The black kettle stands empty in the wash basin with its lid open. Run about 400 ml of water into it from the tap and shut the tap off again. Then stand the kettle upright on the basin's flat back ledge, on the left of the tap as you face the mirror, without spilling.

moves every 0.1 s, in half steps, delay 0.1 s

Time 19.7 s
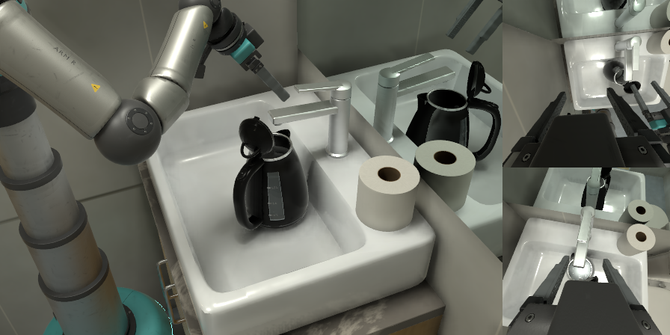C540 R503638472550583524542500409066e452604396 L499600527499600500534500406080e436563528

R417506425497474503500
R421522429499472501500
R433548437499466501500
R457576456497466500500
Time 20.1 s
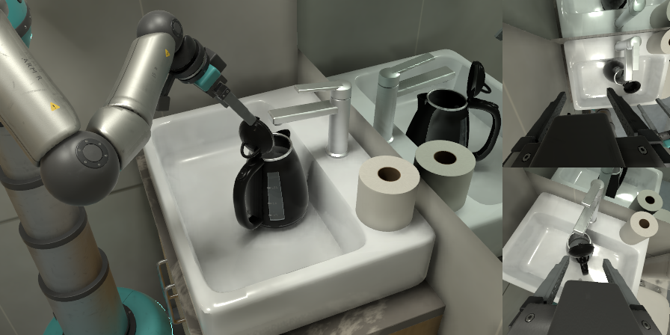C540 R484641454542584534563500422066e443600372 L498600527499600500534500406080e436563529

R483598480496470499500
R500604497497474497500
R506596503497478497500
R504578501499484499500
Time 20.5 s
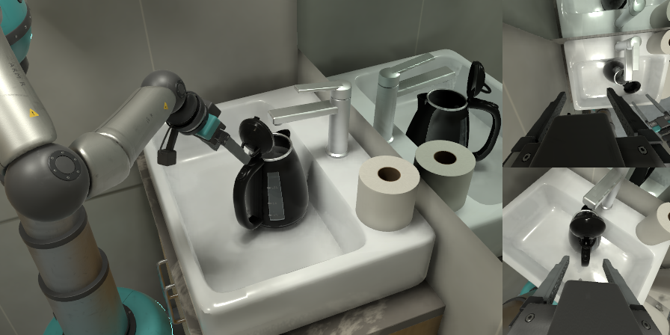C540 R480661450535585540578497438066e436597364 L499600527499600500534500406080e436563529

R503554500499488499500
R500532500
R503512500500498500500
R500502500
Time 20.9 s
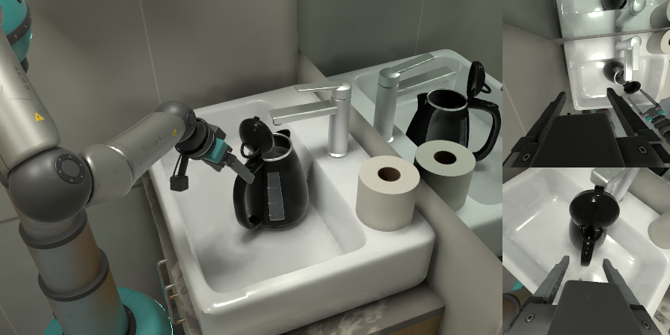C540 R481672450533585542583496444066e435600366 L499600527499600500534500406080e436563529

hold
hold
R506510508503500497480
R512522516507502495500
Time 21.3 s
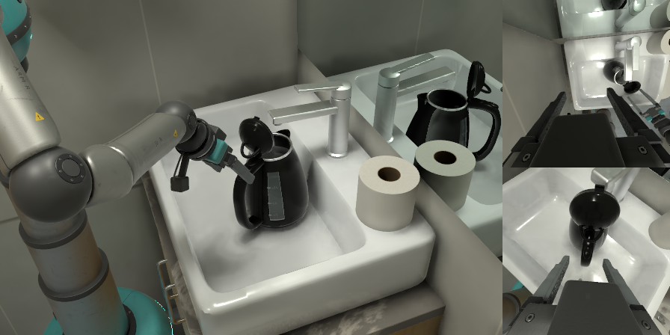C540 R481672450533584542583496444066e435600366 L499600527499600500534500406080e436563529

R518536527514502494500
R527546535518502489500
R529552537519502488500
R527548535518502489500
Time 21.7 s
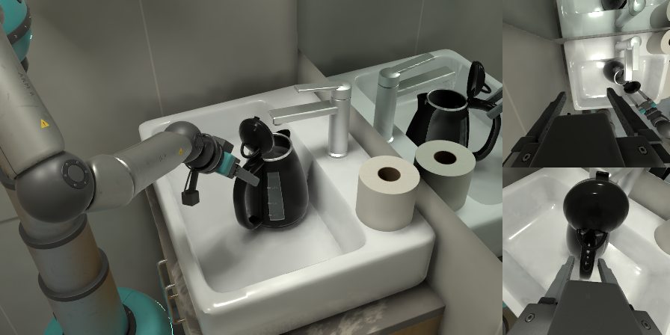C540 R485679456537579549582497443046e433606372 L499600527499600500534500406080e436563529

R520536526512502492500
R514524518508500494460
R509516511507500495460
R508512510505500497460
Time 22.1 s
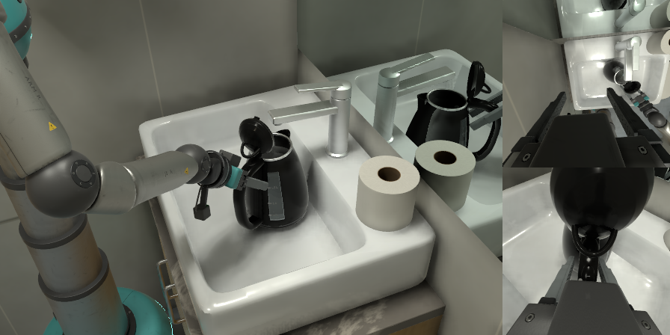C540 R490688462543570557581498442040e432611379 L499600527499600500534500406080e436563529

R503508505503500497464
R503504505
R502502507500500500500
hold
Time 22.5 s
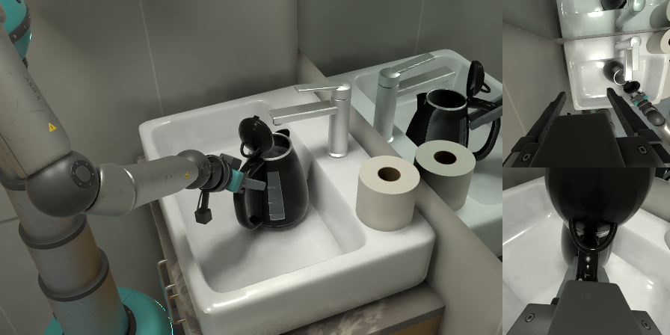C540 R490689462544569558581498442026e432612381 L498599526499600500534500406080e436563529

hold
R502496507
R502490507
R497478506501500501500
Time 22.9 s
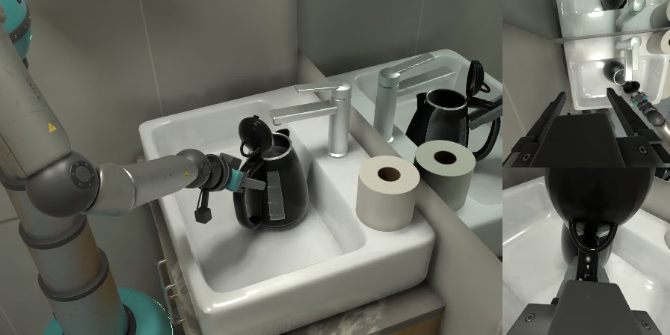C540 R490689462544569558581497442026e431612381 L499600527499600500534500406080e436563529

R490468505503500503500
R490464505
R495470506510500495500
R496476502508500497500
